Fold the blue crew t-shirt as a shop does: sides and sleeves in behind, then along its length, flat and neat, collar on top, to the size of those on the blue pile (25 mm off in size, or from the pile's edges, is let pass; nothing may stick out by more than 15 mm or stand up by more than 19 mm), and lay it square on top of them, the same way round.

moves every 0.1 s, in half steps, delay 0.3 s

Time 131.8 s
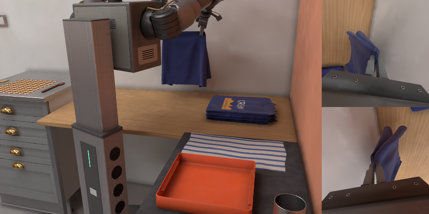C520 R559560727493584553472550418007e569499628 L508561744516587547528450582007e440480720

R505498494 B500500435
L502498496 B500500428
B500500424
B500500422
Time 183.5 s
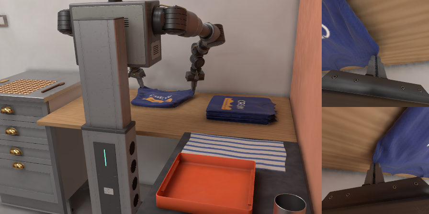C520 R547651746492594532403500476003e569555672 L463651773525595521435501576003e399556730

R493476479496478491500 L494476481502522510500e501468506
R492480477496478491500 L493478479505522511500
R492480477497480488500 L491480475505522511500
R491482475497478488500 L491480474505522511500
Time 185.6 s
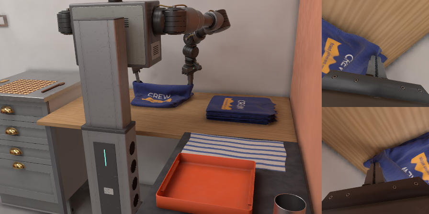C520 R541637730501597523429517431003e573539672 L458637757512597519482483597003e397540733

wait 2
R497496493501496497500 L498496495501504502500
R496492486500492496500 L496494486502508504500
R492488477499488494500 L492488477503512503500
R490486472499484494500 L490486472504516505500e496482502
R487482464500480491500 L488482464505520507500e496476502
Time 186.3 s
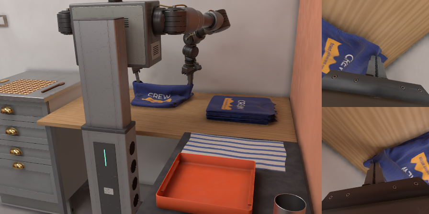C520 R541636730501597524430518431003e573538672 L458637757512597519483483597003e397540733

R485480456500478489500 L487480455506524508500e496476502
R485482450500476489500 L485482452506524508500e495476502
R485484450500476491500 L483484451506524508500e496480502
R482486449500476491500 L482484449506522508500
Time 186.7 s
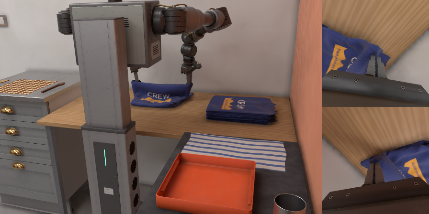C520 R539634725503597524439521424003e575535671 L457634751511597521495479598003e396536733

R481488447500478491500 L483486446506522508500
R483490446500480491500 L485488445505520507500
R483490446500480491500 L485490445505520507500
R483492446501480493500 L483492446504520505500
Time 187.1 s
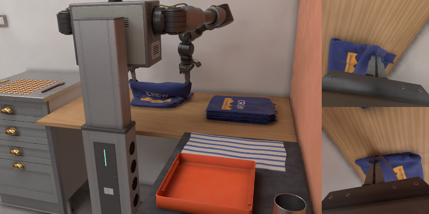C520 R536630714506597525455525415003e577532670 L453630741509597524513475596003e395532734

R481494447502482495500 L483494446503518503500
R480496445501482497500e500496500 L480498445503518501500e506492499
R483498446501482497500e500498500 L483500446503518501500e512498501
R484500448502482499500e502504499 L484500448503518501500e509502500
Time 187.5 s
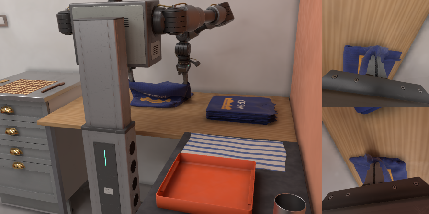C520 R532628703508596527469529409003e577530669 L450628730509596526527472592003e396530733

R485502450502484499500 L485500450502516499500
R488500457502486499500 L485500456502514499500
R488500464500488500500 L488500464500512500500
R491500474500492500500 L491500474500508500500
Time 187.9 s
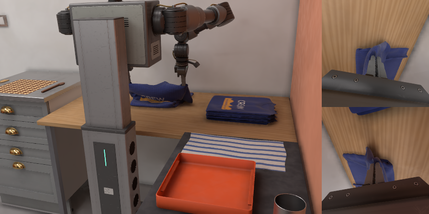C520 R528628692506595530481530407003e577530669 L446628718512595527539470587003e398530733

R494500481500494500500 L494500481501506502500
R495500489
L498500496
hold
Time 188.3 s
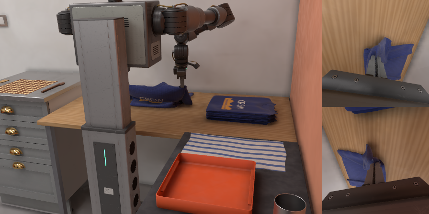C520 R526628684503595531489531406003e577532669 L444628711515595527546469583003e399531733

hold
hold
hold
hold
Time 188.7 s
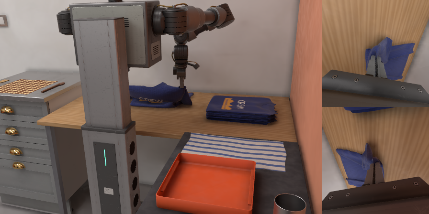C520 R525628683503595531490531405003e577532669 L444628709515595527547469583003e401532733

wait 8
B498500500
B489500500
B475500500
B461500500
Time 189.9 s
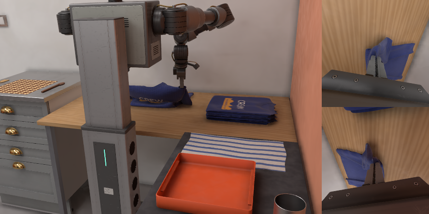C520 R525628683503595531490531405003e577532669 L444628709515595527547469583003e401532733

L497494488502500499500 B450500501
R497494488 B442500501
B436500501
B437500500
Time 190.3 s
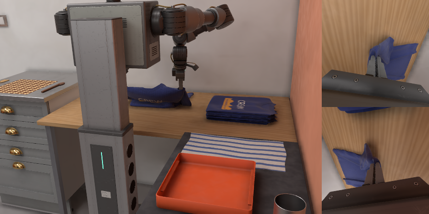C520 R523628676503595530490530405003e574532660 L441628702515595526547470583003e398532724

B440500500
B446500500
B456500501
B468500501
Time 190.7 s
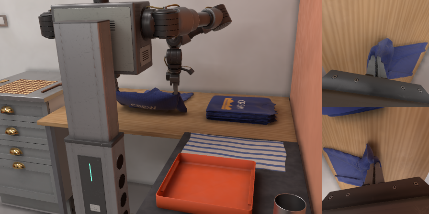C520 R514627650503595531491531406003e566532636 L433628676515595527547469583003e390532700

L501502506 B481500500
hold
hold
hold
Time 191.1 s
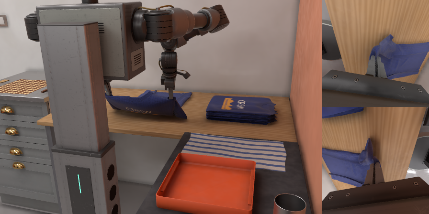C520 R508627630503595532491532406003e560532617 L426627656515595527547469583003e383532680

hold
hold
hold
hold
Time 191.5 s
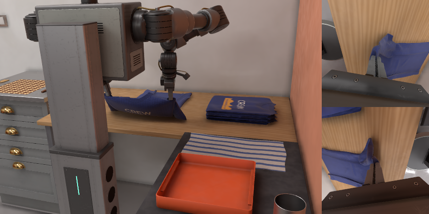C520 R508628630503595531491531405003e560532616 L426628657515595527547470583003e383532680

hold
hold
hold
hold
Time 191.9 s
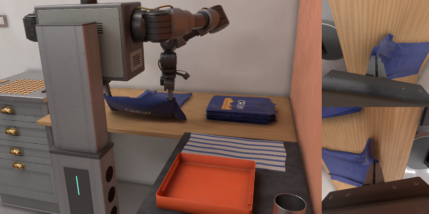C520 R508628630503595531491531406003e560532616 L426628656515595527547469583003e383532680

hold
R500500500 L500500500
hold
hold
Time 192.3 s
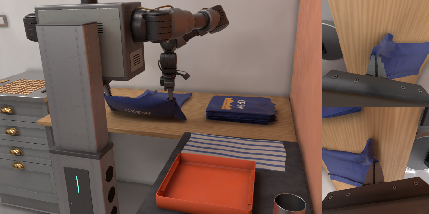C520 R508628630503595531491531405003e560532616 L426628656515595527547469583003e383532680

hold
R498500496497494499500 L498500496500506500500
R499504492497488499500 L497504493498514501500
R497506488496480500500 L496506491494524502500
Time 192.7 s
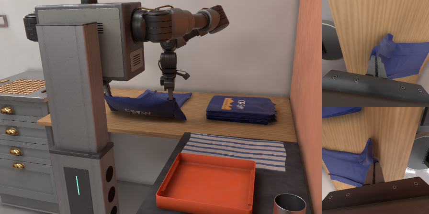C520 R508628630503595531491531405003e560532616 L426628656515595527547469583003e383532680

R495508485493472499500 L496508486493530505500
R495510483491466500500 L495512485493534505500
R496514480489464500500 L495514483494536507500
R496516480490464498500 L495514483494536507500
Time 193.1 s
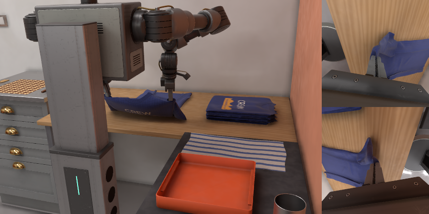C520 R508629629501596529498529404003e562533615 L426629655517596524555471579003e379533680

R495516483492464497500 L495514485494536507500
R495516485492464497500 L494516485494536507500
R495516485490464498500 L494518485495536509500
R496518486492464497500 L494518487495534509500
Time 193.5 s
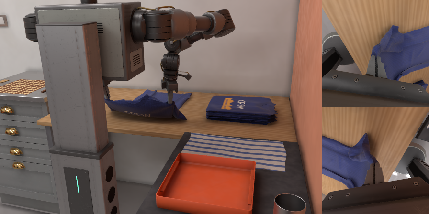C520 R507631625495597522523523405003e566537611 L425631652517597515574477563003e374537680

R498520486494466496500e495508504 L497518488497534508500e504508500
R496520486494468496500 L497518488496532506500e507508497
R497518488493470494500 L495520489499530507500
R497520488494472496500 L493520490499528507500
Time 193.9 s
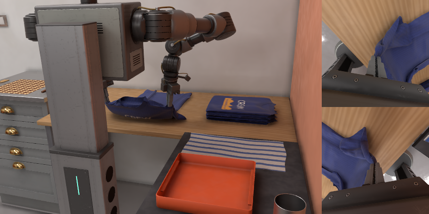C520 R506635622492599515547516413003e567540609 L424635649514599507589484543003e372540680

R497520488496474495500 L493520490499526507500
R497520488496476495500 L495520489498524505500
R498520490496478495500 L495520489500522504500
R498520490496480495500 L496520491500520504500
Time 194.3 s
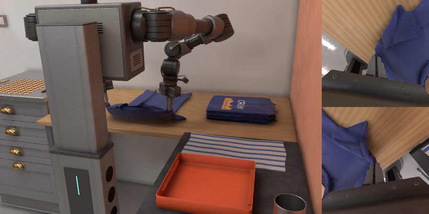C520 R505639619493599509565511425003e565542611 L423639647511599503597489523003e374542680

R498520490496482495500 L497520493501518506500
R498520490497482497500 L497522493501518506500
R499522492498484496500 L497522493500516504500
R499522492498486496500 L497520493500514504500
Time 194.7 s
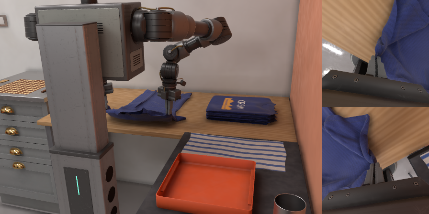C520 R504643617495600505577507436003e562545613 L422643645507600501599493507003e376545679

R499520494498490496500 L497520493502510504500
R499520494498490496500 L498522494502510504500
R499522494498490496500 L498522494501508502500
R498522494499492498500 L498522494499508503500
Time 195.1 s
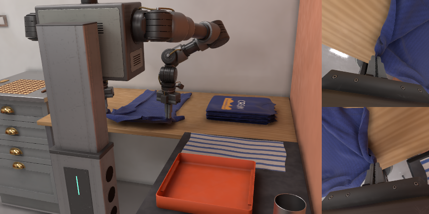C520 R504648615497600502584504445003e560549614 L422648643504600500600496495003e378549678

R498522496499494498500 L498522494499506503500
R498520496499494498500 L498520496501506502500
R498518496 L499518498501504502500
R499514498499498498500 L499514498
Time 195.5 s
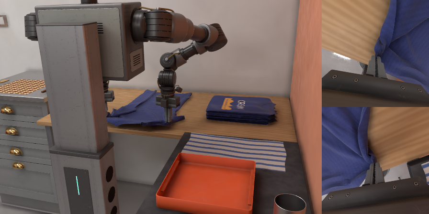C520 R504653614499600501587501451003e558552615 L421653642502600500599498489003e380553678

R502510499 L501510497
L500504500
hold
hold
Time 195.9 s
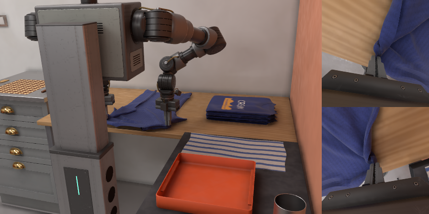C520 R503657614500600500588500453003e556556615 L421657641500600500599500486003e381556677

hold
hold
L500500500
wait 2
R500500500498500501513 L500500500501502502513
R500500500498500501530 L500500500501502502530e509496500
R500500500 Le507494501
